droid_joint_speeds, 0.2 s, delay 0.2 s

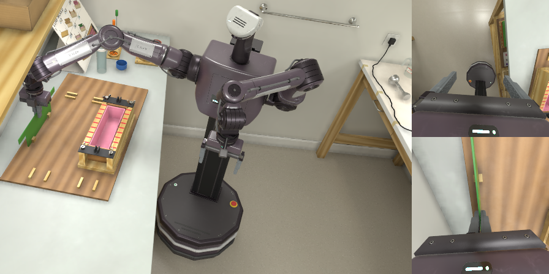R joints -39 114 -9 51 -57 45 63, 345 -746 94, 1 -1 -100, -16 99 -1, 3. L joints 143 6 -127 80 -74 57 153, 510 52 328, 0 0 -100, 0 -100 0, 110. Torso joints 729. Base. Camera 1394 86 1280, -72 -8 -69, -27 95 17

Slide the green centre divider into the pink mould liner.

[0.31, 0.09, -0.17, 0.05, -0.22, 0.03, -0.14, 1.00, 0.00, 0.01, 0.00, 0.01, 0.00, -0.01, 0.00, 0.00, 0.000, 0.000, 0.000, 0.00]
